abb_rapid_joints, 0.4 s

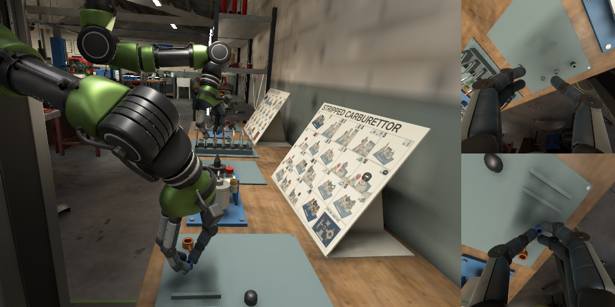R joints 21 -18 92 40 -57 106, 360 -265 40, 0 0 -100, -81 -58 0, 1, tips 0 -10 145, 12 12 147, -12 5 145. L joints 5 -8 104 20 -113 51, 397 238 145, 15 18 -97, -62 -75 -24, 40, tips 0 29 146, 12 -28 146, -12 -28 146. Torso joints 826. Base. Camera 388 -641 331, 8 96 -28, 100 -7 6
T_ROB_R: MoveAbsJ [20.9,-18.2,92.3,39.8,-56.5,105.9], vmax, fine, tool0;
T_ROB_R: g_MoveTo 1.3;
T_ROB_R: Set_thumb [0.0,-9.8,145.2];
T_ROB_R: Set_index [11.5,12.3,147.0];
T_ROB_R: Set_middle [-11.5,4.9,144.8];
T_ROB_L: MoveAbsJ [5.2,-8.4,103.7,20.1,-113.1,50.6], vmax, fine, tool0;
T_ROB_L: g_MoveTo 39.9;
T_ROB_L: Set_thumb [0.0,29.2,145.7];
T_ROB_L: Set_index [11.5,-27.7,146.5];
T_ROB_L: Set_middle [-11.5,-28.0,146.5];
Set_torso [825.6];
Set_base [0.0,0.0,0.0];

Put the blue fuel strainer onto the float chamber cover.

T_ROB_R: MoveAbsJ [15.7,-18.5,96.3,38.5,-61.0,106.2], vmax, fine, tool0;
T_ROB_R: g_MoveTo 0.0;
T_ROB_R: Set_thumb [0.0,-6.1,143.4];
T_ROB_R: Set_index [11.5,6.9,145.3];
T_ROB_R: Set_middle [-11.5,5.1,145.0];
T_ROB_L: g_MoveTo 40.2;
T_ROB_L: Set_thumb [0.0,29.5,145.8];
T_ROB_L: Set_index [11.5,-27.3,146.3];
T_ROB_L: Set_middle [-11.5,-28.2,146.5];
Set_base [0.0,-0.1,0.0];
